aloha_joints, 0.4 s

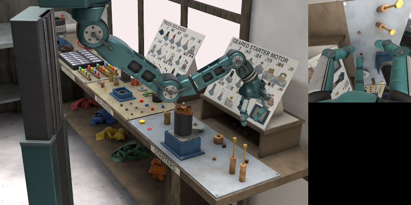R joints -13 43 76 -10 -80 -166, 643 111 201, 0 0 -100, -100 4 0, 45, tips 0 -22 152, 42 24 153, -19 11 153. Torso joints 788. Base. Camera 374 -1474 951, -5 91 -40, 100 6 0
[-0.226, 0.750, 1.318, -0.170, -1.390, -2.902, 0.30, 0.000, -0.022, 0.152, 0.042, 0.024, 0.153, -0.019, 0.011, 0.153, 0.788, 0.000, 0.000, 0.000]

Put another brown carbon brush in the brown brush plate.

[-0.226, 0.751, 1.316, -0.170, -1.389, -2.902, 0.25, 0.000, -0.022, 0.152, 0.031, 0.018, 0.153, -0.019, 0.011, 0.154, 0.788, 0.000, 0.000, 0.000]
